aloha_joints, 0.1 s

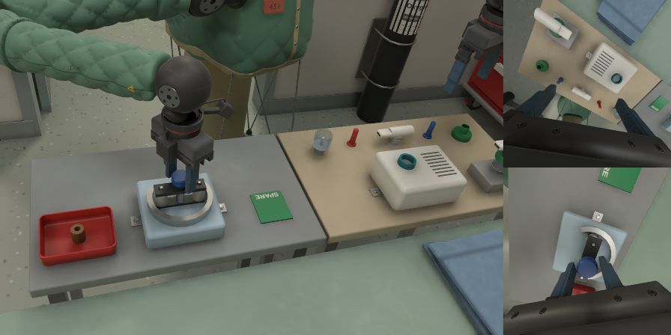R joints -17 91 28 116 96 -99 106, 575 -598 106, 0 0 -100, 98 19 0, 43. L joints 109 25 -87 96 108 -99 72, 742 -21 252, 0 0 -100, 0 -100 0, 110. Torso joints 504. Camera 1117 -939 752, -53 50 -68, 59 79 12
[1.896, 0.442, -1.518, 1.668, 1.879, -1.725, 1.259, 1.00, -0.293, 1.595, 0.492, 2.020, 1.673, -1.734, 1.844, 0.39, 0.504]

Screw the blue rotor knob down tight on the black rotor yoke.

[1.896, 0.442, -1.518, 1.668, 1.879, -1.725, 1.259, 1.00, -0.281, 1.600, 0.476, 2.017, 1.677, -1.730, 1.346, 0.39, 0.504]
